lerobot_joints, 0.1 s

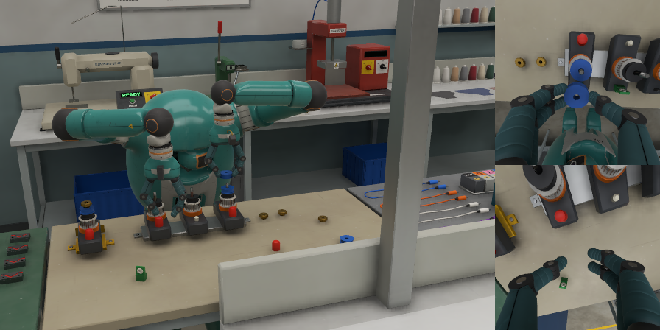R joints 127 58 -80 81 105 -96 -24, 578 -151 125, -1 0 -100, 26 97 0, 30, tips 0 -24 145, 12 23 146, -12 23 147. L joints 132 55 -72 110 -68 95 -4, 422 55 153, 1 0 -100, 0 -100 0, 29, tips 0 23 144, 12 -22 146, -12 -22 146. Torso joints 368. Base. Camera 1866 -319 688, -90 28 -33, 30 96 -1
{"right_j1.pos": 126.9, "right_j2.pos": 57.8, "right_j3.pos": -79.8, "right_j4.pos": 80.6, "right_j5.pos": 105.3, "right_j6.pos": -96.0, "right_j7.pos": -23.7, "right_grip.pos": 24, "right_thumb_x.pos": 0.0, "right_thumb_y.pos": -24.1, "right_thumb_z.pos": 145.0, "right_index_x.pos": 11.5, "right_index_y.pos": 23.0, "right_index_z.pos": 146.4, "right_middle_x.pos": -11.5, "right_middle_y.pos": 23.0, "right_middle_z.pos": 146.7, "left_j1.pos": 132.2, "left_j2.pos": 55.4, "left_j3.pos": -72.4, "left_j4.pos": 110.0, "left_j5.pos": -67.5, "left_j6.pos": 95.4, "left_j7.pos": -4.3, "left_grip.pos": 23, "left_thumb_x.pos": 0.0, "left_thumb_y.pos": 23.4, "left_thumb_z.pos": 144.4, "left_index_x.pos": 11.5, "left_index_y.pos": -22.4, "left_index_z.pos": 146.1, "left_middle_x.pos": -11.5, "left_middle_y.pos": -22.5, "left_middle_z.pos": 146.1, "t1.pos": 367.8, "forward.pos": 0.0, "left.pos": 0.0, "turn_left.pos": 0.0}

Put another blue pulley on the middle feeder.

{"right_j1.pos": 124.3, "right_j2.pos": 55.9, "right_j3.pos": -80.3, "right_j4.pos": 69.9, "right_j5.pos": 102.5, "right_j6.pos": -95.1, "right_j7.pos": -28.8, "right_grip.pos": 25, "right_thumb_x.pos": 0.0, "right_thumb_y.pos": -25.4, "right_thumb_z.pos": 145.2, "right_index_x.pos": 11.5, "right_index_y.pos": 24.1, "right_index_z.pos": 146.7, "right_middle_x.pos": -11.5, "right_middle_y.pos": 23.8, "right_middle_z.pos": 147.0, "left_j1.pos": 134.9, "left_j2.pos": 47.0, "left_j3.pos": -72.1, "left_j4.pos": 99.9, "left_j5.pos": -67.5, "left_j6.pos": 97.1, "left_j7.pos": -4.8, "left_grip.pos": 11, "left_thumb_x.pos": 0.0, "left_thumb_y.pos": 9.4, "left_thumb_z.pos": 139.4, "left_index_x.pos": 11.5, "left_index_y.pos": -11.5, "left_index_z.pos": 142.5, "left_middle_x.pos": -11.5, "left_middle_y.pos": -10.1, "left_middle_z.pos": 142.4, "t1.pos": 367.8, "forward.pos": 0.0, "left.pos": -0.1, "turn_left.pos": 0.0}
